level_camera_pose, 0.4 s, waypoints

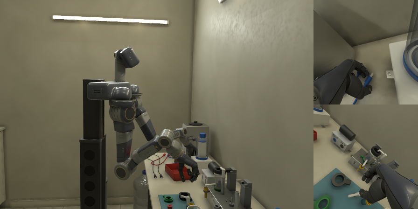R 158 481 1186, 1 100 0, 98 -1 21, 23, tips 15 28 124, 24 66 126, 7 66 125, -10 40 66, -21 40 59. L 280 603 1843, -3 99 -16, -80 -11 -59, 29, tips 15 -25 124, 23 -69 126, 6 -69 125, -10 -40 66, -21 -39 60. Base. Camera 622, 0 10 99, 100 -2 0
R540620546501600500598499521023t500500500i500500500m500500500r500500500l500500500 L570651711497599484420489441029t500500500i500500500m500500500r500500500l500500500 B500500500

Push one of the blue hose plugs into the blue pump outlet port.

R540620546501600500598500521023 L570652711498599484421489440030t500501500
